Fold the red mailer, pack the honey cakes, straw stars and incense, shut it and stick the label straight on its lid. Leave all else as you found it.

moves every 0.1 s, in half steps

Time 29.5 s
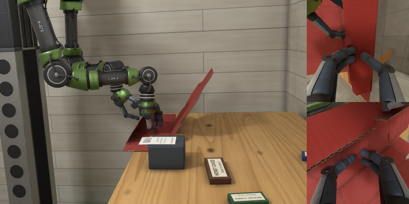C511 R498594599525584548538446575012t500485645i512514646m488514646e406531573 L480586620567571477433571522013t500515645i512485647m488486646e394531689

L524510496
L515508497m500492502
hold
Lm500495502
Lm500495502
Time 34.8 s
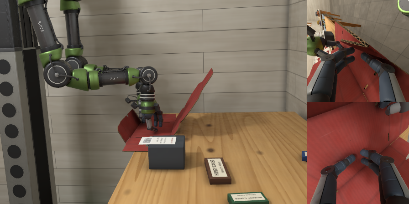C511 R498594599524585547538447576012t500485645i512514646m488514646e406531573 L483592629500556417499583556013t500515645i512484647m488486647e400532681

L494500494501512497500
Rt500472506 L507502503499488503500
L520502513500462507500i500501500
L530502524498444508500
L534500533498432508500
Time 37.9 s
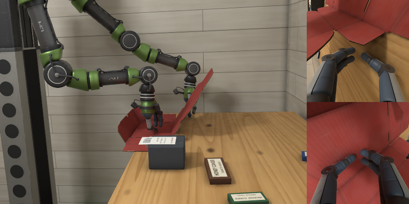C511 R498594599524585547538447576012t500485645i512514646m488514646e406531573 L540593650495566425478572566013t500515645i512485647m488486647e470504680

L497500499
hold
L496500498
hold
hold
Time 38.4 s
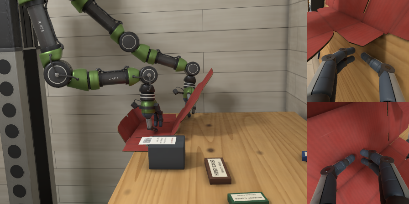C511 R498594600524585547538447576013t500485645i512514646m488514646e406531573 L540593650495566425478572566013t500515645i512485647m488486647e469505680

Rt500469505
hold
L498500501501500502500
L495500503499502503500
L486500507497504507500
L478500510495506511500
L470500513494508513500
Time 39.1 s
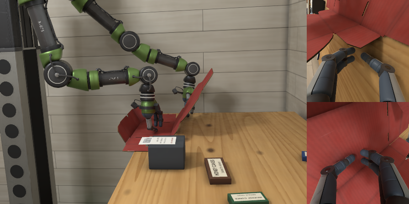C511 R498594600524585548538447576013t500485645i512514646m488514646e406531573 L538593651492566425477572565013t500515645i512485647m488486647e470504681

Rt500470505 L464500514494508513500
L458500513494508513500
L454500511493508512500
L447502504492508510500
L439500495493508507500
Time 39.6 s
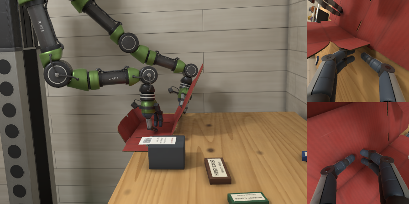C511 R498594600524585547538447576013t500485645i512514646m488514646e406531573 L528592654481560422474573563013t500515645i512485647m488486647e467507683

L434498483493508500500
L431492471493508493500i500501499
Rt500471505 L434488457494508487500
L437484448495508484500
L446484440495506482500
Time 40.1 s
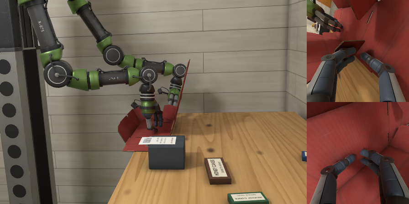C511 R498594600524585547538447576013t500485645i512514646m488514646e406531573 L516591649479558421480576561012t500515645i512487646m488486647e446522680

L452486434497502481500
L463494429499494477500i500498501
L478502426504488473500
L494510425509484470500
L511514429514480467500
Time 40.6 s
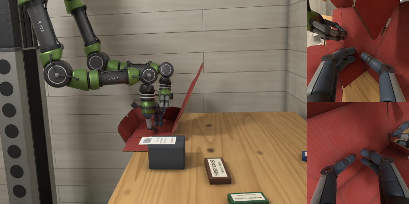C511 R498594600524585547538447576013t500485645i512514646m488514646e407531573 L507590633494562422493578562012t500515645i512485647m488486646e428529677

Rt500472505 L523516437519480466500
L529514450521482470500m500498500
L530508461518488476500
L523504473513492484500m500498501
L510500489504496495500
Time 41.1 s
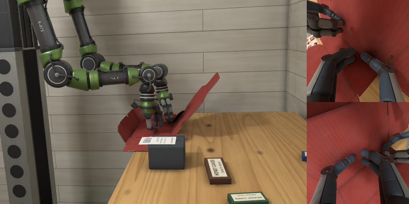C511 R498594599524585548538447576012t500485645i512514646m488514646e407531573 L513592623516571431501570572013t500515645i512485647m488485646e423530674

L494498509494502506500
L480496528485510517500
L469492547478516529500
L471488562477520534500
Rt500472505 L482484571481522536500
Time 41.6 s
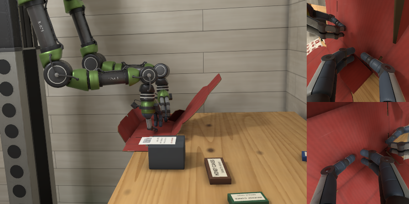C511 R498594599524585548538447575012t500485645i512514646m488514646e406531573 L509591629502565424496576564014t500515645i512485647m488484647e425530676

L499488575487520535500m500501499
L518494574492516532500
Rt500473505 L522498574496506524500
L513500575497496514500
L488496580497486502500
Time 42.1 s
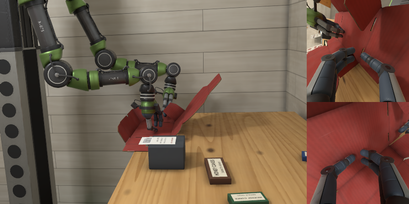C511 R498594599524585548538447576012t500485645i512514646m488514646e406531573 L510589644482557420486579560013t500515645i512485647m488485646e438525680

L457490583495476492500
Rt500473506 L431484588493470483500
L415482589490466478500
L407488592489466476500
L404496591487466477500
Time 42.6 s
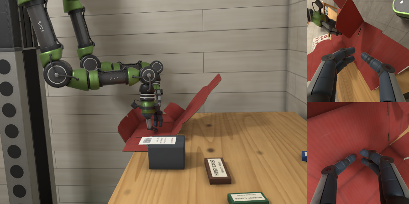C511 R498594599524585547538447576012t500486645i512514646m488514646e406531573 L497586666507553415482584551013t500515645i512485647m488485646e414532683

Rt500472505 L408512589486468478500
L413528586485470481500
L425552578483474482500
Rt500471505 L439576564483478485500
L460596545485484488500
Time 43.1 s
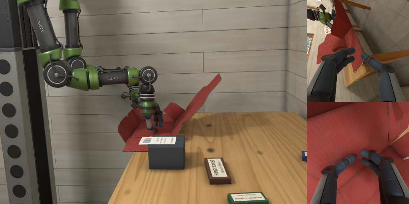C511 R498594599524585547538447576012t500486645i512514646m488514646e406531573 L479593684532539414485592536013t500515645i512485647m488485646e398532676

L482606524487490492500
L498598508489494495500
L507576496
Rt500470505 L507550493
L506524494
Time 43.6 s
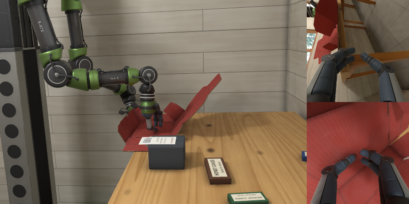C511 R498594599524585547538447576012t500485645i512514646m488514646e406531573 L478611687538530413488595528013t500515645i512485647m488485646e405532682

hold
hold
L501500497500500500500
Rt500469505
hold
L505500497
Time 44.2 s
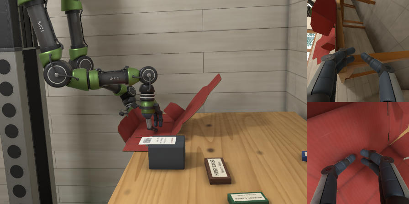C511 R498594599524585547538447576012t500485645i512514646m488514646e406531573 L478613687538531413488595528013t500515645i512485647m488485646e405532682

R496522498 L512500490
L522500479
Rt500468504 L531498467
L536492464
L535480470
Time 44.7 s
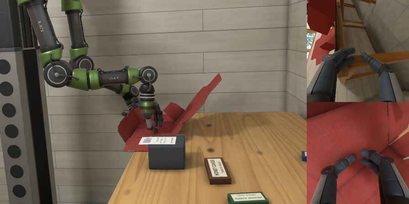C511 R498594600524585547538447576013t500485645i512514646m488514646e407531573 L483613682538531413488595528013t500515645i512485647m488485646e406532682

R495522496 L527464480
L517448489
L511436495t500501500
L508430497
Rt500470505 L507430493498502501500t500501500i500499500m500498501
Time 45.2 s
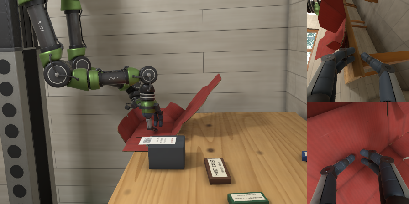C511 R498594600524585548538447576013t500484645i512514646m488514646e407531573 L487602680538531413488595529014t500516645i512485647m488486646e402532680

L507434488497504502500
L507442486493502507500t500501500i500498500
L505452482487498513500m500499500
L502464482480494520500i500497501
Rt500471505 L497472481474492526500i500497501
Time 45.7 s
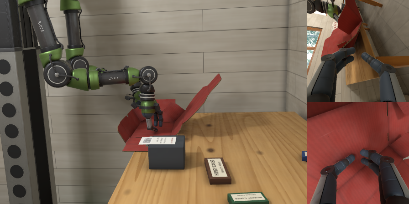C511 R498594600524585548538447575013t500484645i512514646m488514646e406531573 L488590678536529411483596524015t500517645i512486646m488484647e401532679

L495478482471488529500t500501500i500496501
L493480483470488531500
L493480483470488531500i500496500
L495480482470488531500
L494482480472488530500t500501500i500495500m500498499
